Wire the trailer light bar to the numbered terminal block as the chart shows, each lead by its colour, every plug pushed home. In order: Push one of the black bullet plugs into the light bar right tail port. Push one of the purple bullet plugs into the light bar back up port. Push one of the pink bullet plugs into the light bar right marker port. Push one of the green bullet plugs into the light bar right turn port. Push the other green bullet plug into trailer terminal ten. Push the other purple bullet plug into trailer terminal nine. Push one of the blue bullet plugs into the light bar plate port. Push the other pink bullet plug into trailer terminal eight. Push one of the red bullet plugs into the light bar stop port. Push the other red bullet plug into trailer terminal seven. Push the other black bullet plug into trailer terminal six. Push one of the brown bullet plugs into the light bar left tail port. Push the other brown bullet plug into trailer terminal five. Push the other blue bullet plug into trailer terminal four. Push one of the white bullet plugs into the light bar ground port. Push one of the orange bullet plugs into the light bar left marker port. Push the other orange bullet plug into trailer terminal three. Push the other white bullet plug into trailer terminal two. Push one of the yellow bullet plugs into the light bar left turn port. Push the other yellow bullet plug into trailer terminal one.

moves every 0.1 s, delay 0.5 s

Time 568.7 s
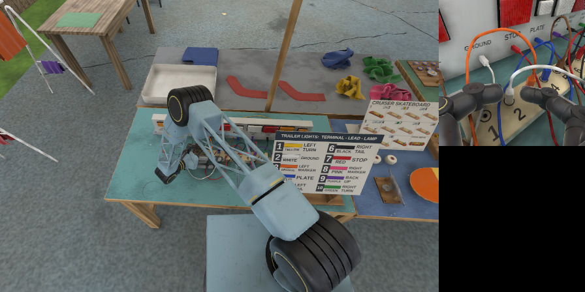C557 R481753407561536570576499435023t500476658i530622660m500522660r470623659e480620365 E498557

R457476484500502500500e484490487
R455462492498508502500e493478492
R470446499496516504500e508464501
R489433504495525506500e523454509
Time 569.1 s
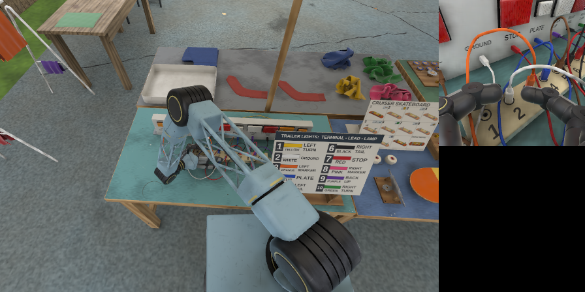C557 R480752406561536571576499435023t500475658i530623658m500522660r470625657e479619364 E498557

R504429508494530508500e535454515
R518434514494534510500e546456519
R536444520494537512500e557463524
R551459525496539513500e566473527
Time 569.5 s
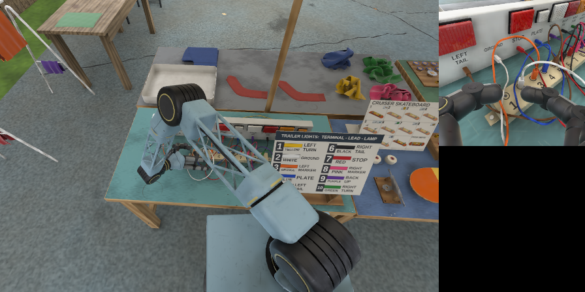C557 R465740401565538566571499430023t500476658i530623658m500522660r470625657e475614360 E498557

R561476529497540513500i500502498e565480524
R563488529499540513500e560484519
R562492528501541514500e563486517
R561494527503541514500e570490516
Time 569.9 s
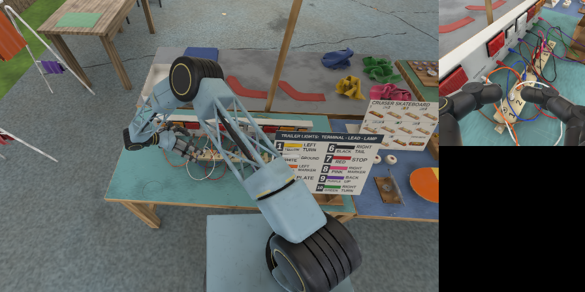C557 R467714403580551532538499407023t500476658i530623658m500522660r470625657e487595365 E498557

R562494527505541513500e574491513
R561495525506540512500e576491508
R559496523508540512500
R558496522510540511500
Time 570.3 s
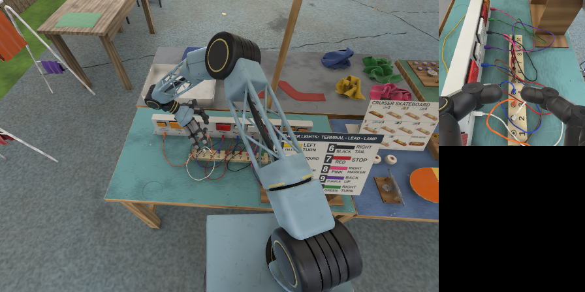C557 R489705413574566488485498401023t500476658i530623659m500522660r470625657e511585374 E498557

R558497521511540509500
R556498520512540507500
R555499519513540506500
R555499519514540504500
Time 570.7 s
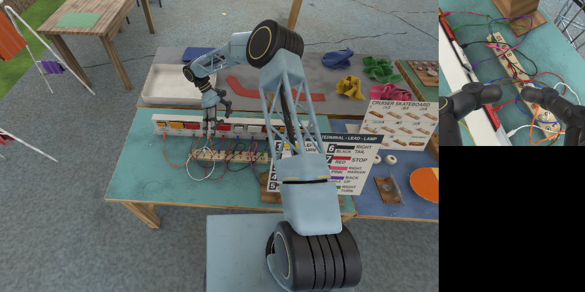C557 R512703422546579459436498423023t500476658i530623659m500522660r470625657e539582379 E498557

R556500518514540502500
R555502519515540501500
R555503519515539499500
R555504517514539496500
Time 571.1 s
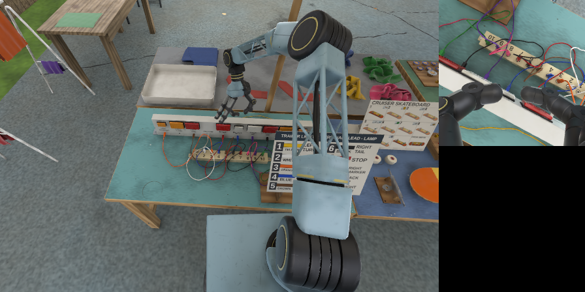C557 R532702430513589456405498468023t500476658i530623659m500522660r470625657e565576377 E498557

R554504518513539494500
R553506519513540493500
R555507519512540491500
R557507520510539489500e488493499
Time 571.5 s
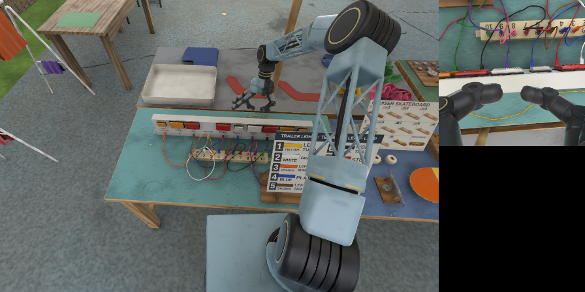C557 R553703438491596474403497522023t500476658i530623659m500522660r470625657e584567369 E498557

R557507521508539488500
R558509523507539487500
R560511524505539486500
R557519523503537485500
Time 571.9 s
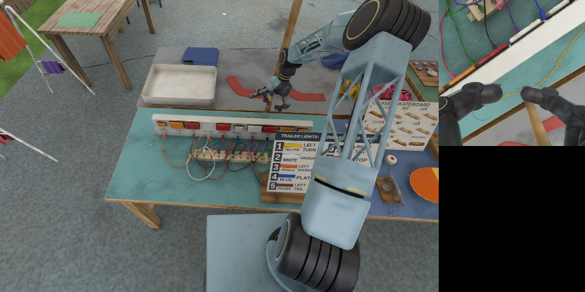C557 R574705447491599496428496569023t500476658i530623659m500522660r470625657e590560363 E498557

R549531522501534486500
R537543518500531487500e480557531
R523550512499527489500e490562528
R513554506499523490500e489562524
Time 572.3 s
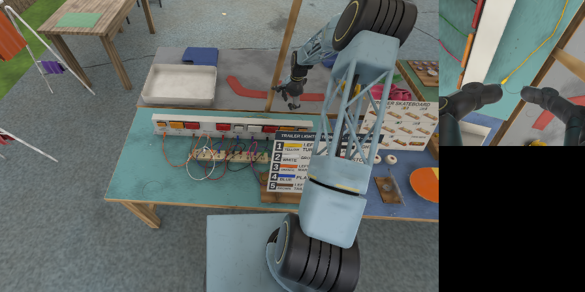C557 R597708456508600506474496596023t500476658i530623659m500522660r470625657e584560365 E498557

R505556503499518491500e485561520
R501556502499514493500
R500542500499508496500
R501521499500503498500
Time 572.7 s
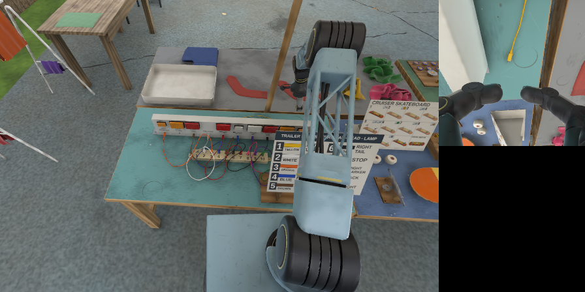C557 R616721463525597499520496598023t500476658i530623659m500522660r470625657e575578376 E498557

hold
hold
hold
R502518500
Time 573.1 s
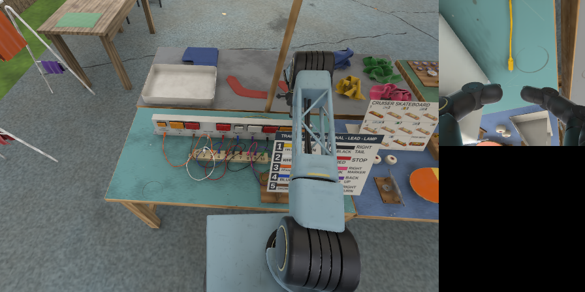C557 R618742465533594489543495590023t500476658i530623659m500522660r470625657e572602384 E498557

R504535499500501499500
R505547498499501499500
R505544499
R508533497500500500500
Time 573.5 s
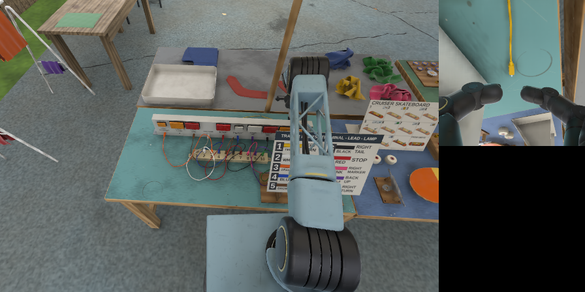C557 R618745465534593489544495590023t500476658i530623659m500522660r470625657e571608386 E498557

R509521496
R507510497
hold
hold
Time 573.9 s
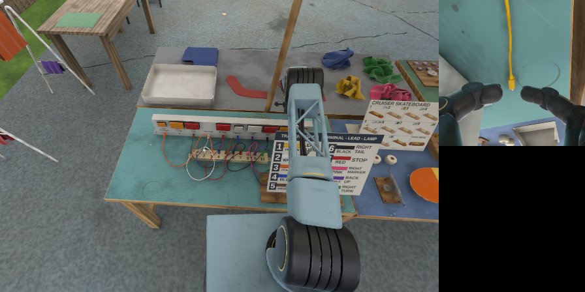C557 R620758464535593488545495589023t500476658i530623659m500522660r470625657e571618386 E498557

hold
Rt500500501
R501502500
R503503500
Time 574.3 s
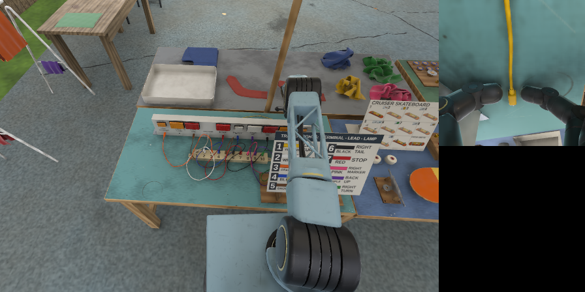C557 R622766463534593488545495589022t500476657i530623659m500522660r470625657e573628386 E498557

R504505499
hold
hold
Rt500500502i500502498m500499501
Rt500503501m500495500
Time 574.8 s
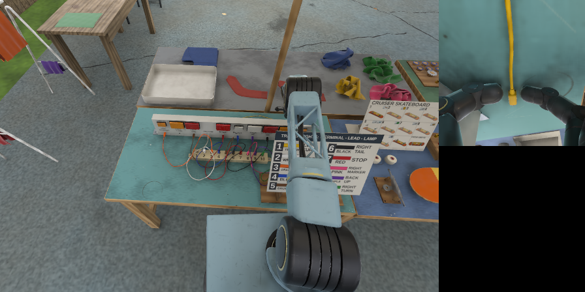C557 R623766463534593488545495589022t500476657i530623659m500522660r470625657e573628387 E498557

Rm500495500
Rt500503501m500495500
Rm500495500
R501504500t500502501m500495500
R501505500t500502501m500495500
Rt500503501m500495500
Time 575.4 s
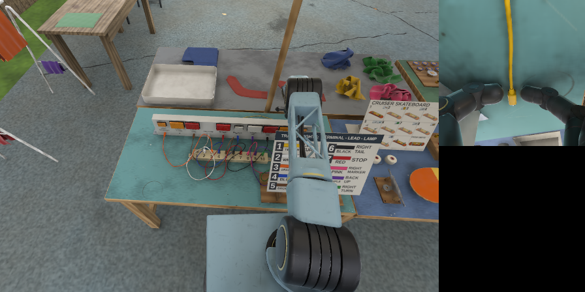C557 R623766463534593488545496589020t500477657i530622659m500521660r470625657e574628387 E498557

Rm500495500
R501505499t500503501m500495500
Rt500500501m500498499
Rt500503499i500499500m500493496r500497503
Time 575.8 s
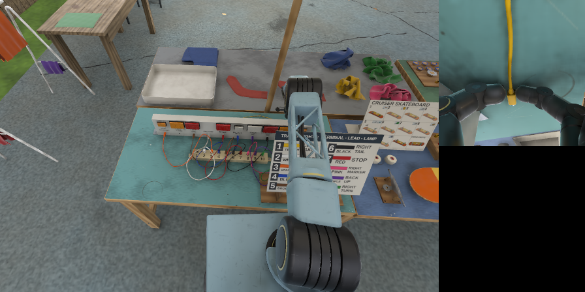C557 R623766463534593488545496589011t500480656i530622660m500514660r470625657e574628387 E498557

Rt500507497i500495504m500487492r500493506
Rt500507497i500493506m500486492r500491508
Rt500509497i500494505m500485492r500492506
Ri500495503m500485491r500492506
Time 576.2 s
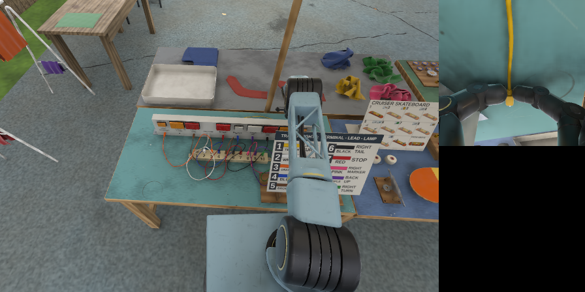C557 R623766463534593488545495589005t500482657i530622660m500510660r470625657e574628387 E498557

Ri500495504r500493505
hold
R501506499
hold
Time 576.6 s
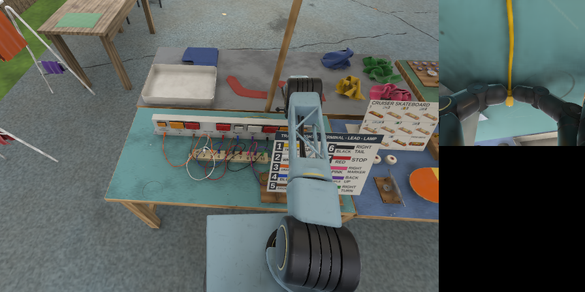C557 R623766463534593488545495589005t500482656i530615665m500510660r470619662e574628387 E498557

hold
R501489501
R501474502i500495503r500502499
R501452503t500507496m500487492
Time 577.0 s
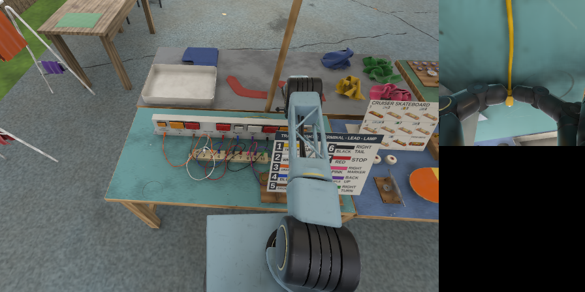C557 R623766463534593488544495589005t500482656i530613667m500510660r470607671e574628387 E498557

R499438502499499500500t500506497i500496502m500488493
R498427503498498501500t500505497i500494503m500490494
R495426501496496502500t500506497i500494503m500488493
R488427497496495501500t500507496i500494503m500487492
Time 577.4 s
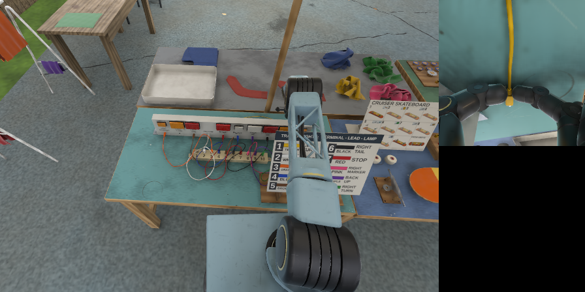C557 R624766463534593488545495589004t500482657i530612667m500510660r470606672e574627386 E498557

R477430494496493500500t500508496i500494503m500485491
R464435491497489499500t500508495i500494503
R454441489498485498500t500510495m500484490
R448447487498482497500i500497501e465441477
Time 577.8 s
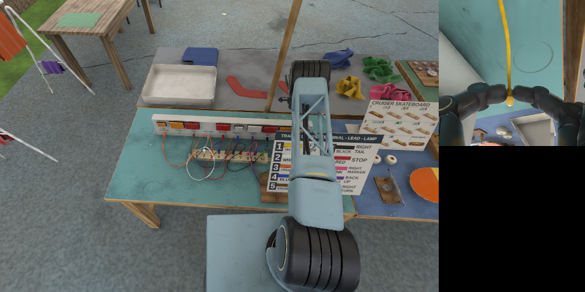C557 R623743464534593488543496590004t500482657i530605671m500510660r470608670e573608385 E498557

R443450488498481496500e464446475
R442452490498482496500
R442451493498482496500
R442451497499482496500
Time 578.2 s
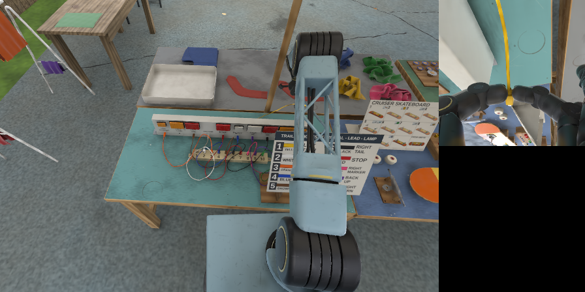C557 R615716462535593488533499594004t500482657i530598675m500510660r470608670e567583380 E498557

R443451501499481495500
R443451503500481495500
R444452505500482495500
R444451506501482496500
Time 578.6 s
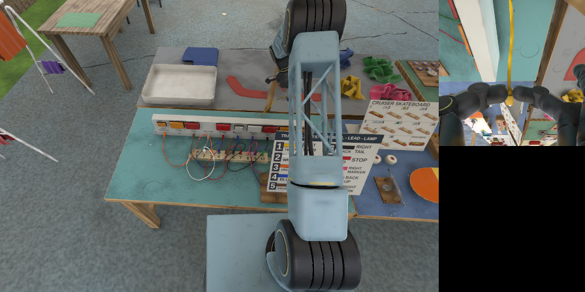C557 R594695458541591497508499600004t500483657i530595676m500510661r470608670e552560370 E498557

R444452506501482496500
R444451507501482496500
R444451507502482495500t500508496i500499500m500486492
R445452507502481495500t500509495m500484491
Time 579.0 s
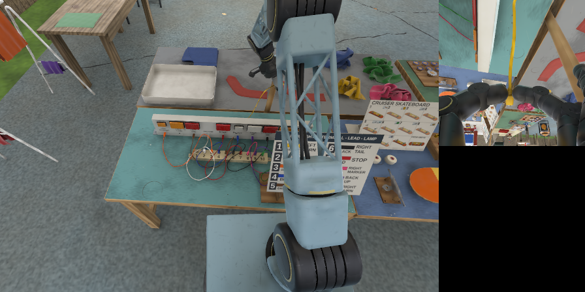C557 R571676458546588509482500598004t500483657i530595676m500510661r470608670e539546358 E498557

R445453507502480496500t500508496m500486492
R445452507503480497500t500509495m500484490
R446452508503481497500
R445452507503480497500
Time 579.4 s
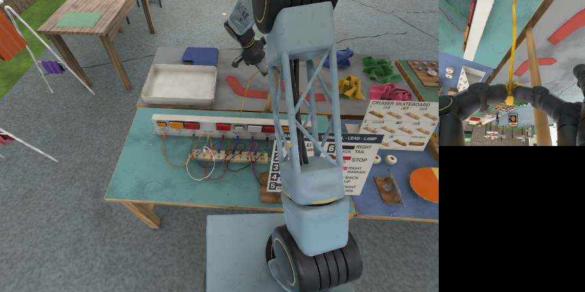C557 R549656461547585522457500590004t500483657i530595676m500510661r470608670e531536348 E498557

R445452508504480497500m500485491
R446452508504480497500m500484490
R447451508504480498500
R448450508504481498500e502493490
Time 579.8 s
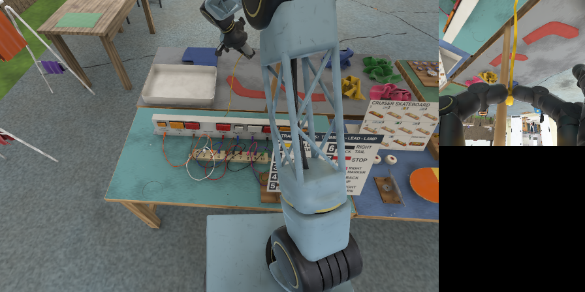C557 R527637464544582538435500576004t500483658i530594676m500510661r470608670e526529338 E498557

R449449508505482499500i500501500
R451447507504484499500
R454445507504484499500
R457442506503485499500
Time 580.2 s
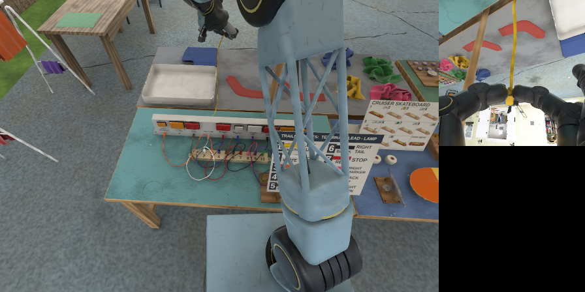C557 R504617467535578552416500555004t500483658i530594676m500510661r470608670e523525331 E498557

R463439505503486500500
R471436504503488500500
R478437503503490500500
R486447501502493500500
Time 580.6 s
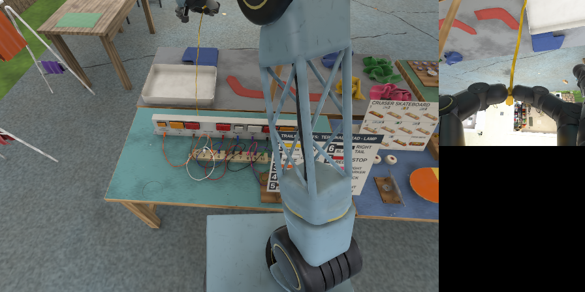C557 R483597471522574563405500532004t500483658i530595676m500510661r470608670e523523328 E498557

R491461501501495501500
R496479501
Rt500507496i500499500m500488493
Rt500506497m500489494
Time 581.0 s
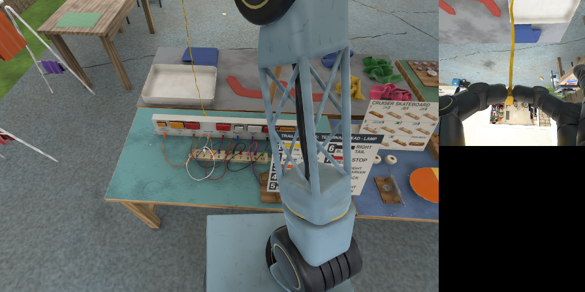C557 R467572473510572569401500514004t500483658i530595676m500510661r470608670e523523328 E498557

Rt500504497m500492495r500499500
hold
Rr500499501
Rr500495503
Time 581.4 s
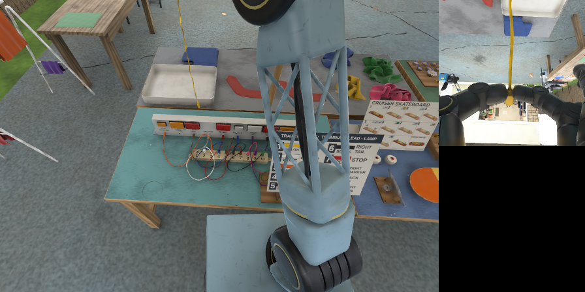C557 R463556474504571570400500506004t500483658i530595676m500510661r470608670e523524329 E498557

hold
Rt500505498r500499501
Rr500499500
hold
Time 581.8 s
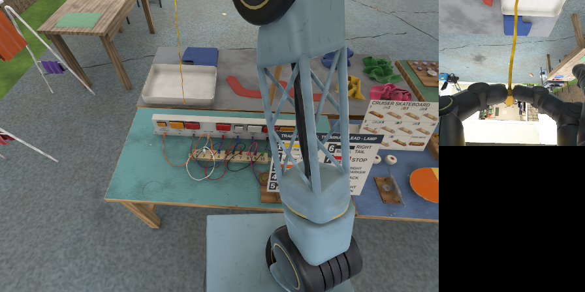C557 R463556474504571571400500506004t500482658i530594676m500510661r470606671e523523329 E498557

Rr500503498
hold
hold
hold
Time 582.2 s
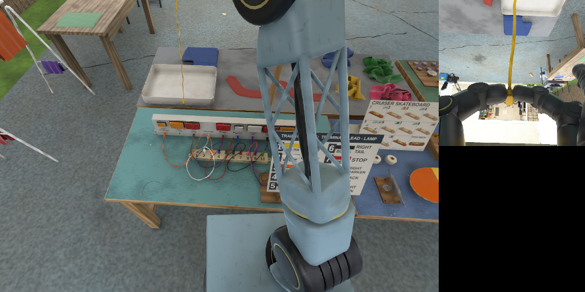C557 R463556474504571571400500506004t500482657i530594676m500510661r470603673e523523329 E498557

hold
hold
hold
hold
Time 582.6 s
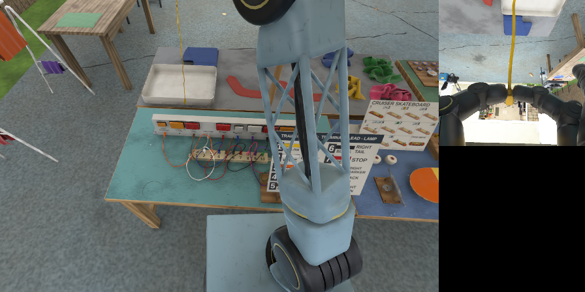C557 R463556474504571571400500506004t500482658i530594676m500510661r470603674e523523329 E498557

hold
hold
R500495499
R499490498
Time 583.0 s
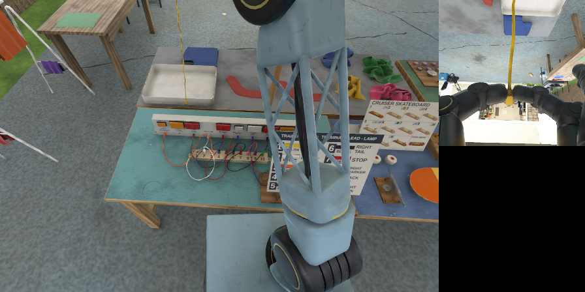C557 R463556474504571571400500506004t500482658i530594676m500510661r470606672e523523329 E498557

R498489497
R496491495
R492493492499500500500
R487494488498500500500
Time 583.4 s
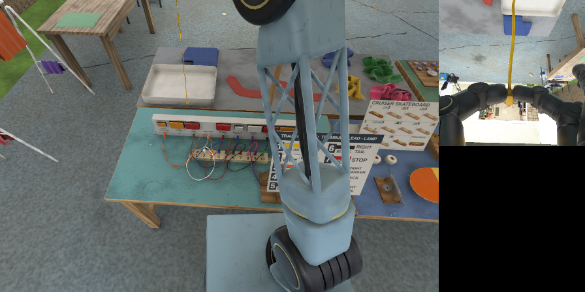C557 R463556474504571571400500506004t500482658i530594676m500510661r470606672e523523329 E498557

R481495482497500500500
R475496478497500500500
R470496472497500500500
R465497467496500500500
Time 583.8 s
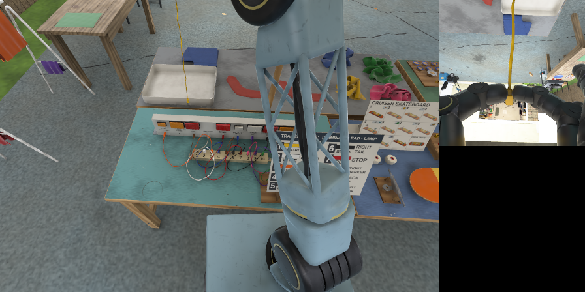C557 R462552473504571571400500506004t500482658i530594676m500510661r470606672e522523329 E498557

R460497461495500500500
R454499458494500500500t500505497i500501500m500491495
R449500454494500500500t500506496m500490494
R447501451494500500500t500507496m500488493
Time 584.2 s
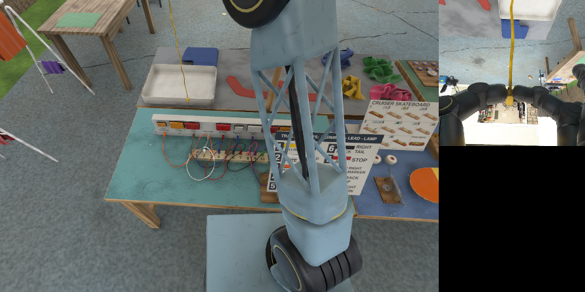C557 R455550466504573568400500506004t500482658i530594676m500510661r470606672e519524327 E498557

R445503448493500500500t500508495m500487492
R445506448493500501500t500509495m500486491
R444511449493500501500t500510494m500484490
R446516450493500500500
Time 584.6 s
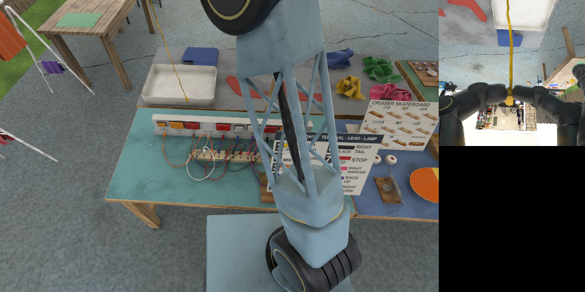C557 R439549451504577564400500506004t500482658i530594676m500510661r470606672e512524324 E498557

R448520452493500500500t500509495m500485491
R452523456494500500500t500508495i500499500m500487492
R457526460494500500500t500507496m500488493
R462528464495499500500t500506496m500490494r500501499
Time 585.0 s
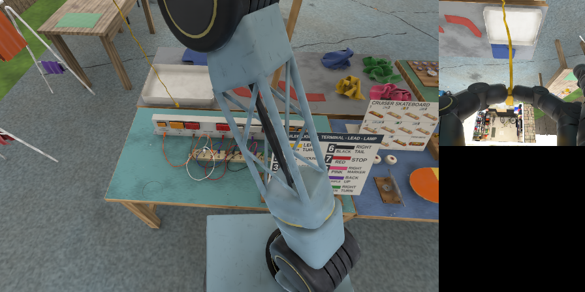C557 R417550431503582557400500506004t500482658i530595676m500510661r470606672e501527321 E498557

R467530470496499501500t500505498m500492496
R473532475496500501500
R480530480t500505497m500491495r500504497e493505500
R484527485498500500500m500492495
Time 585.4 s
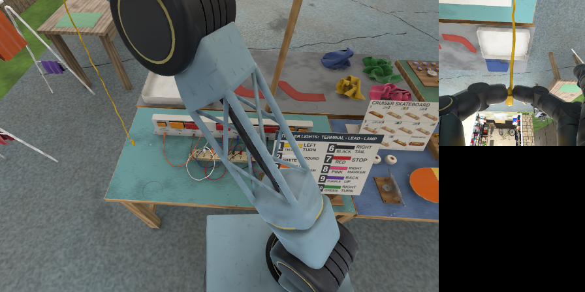C557 R397558411503587550400500506004t500482658i530595676m500510661r470606672e488533318 E498557

R490524490
R494525493498499500500
R497525496i500501500m500491495
R499527499499500501500t500506496m500490494
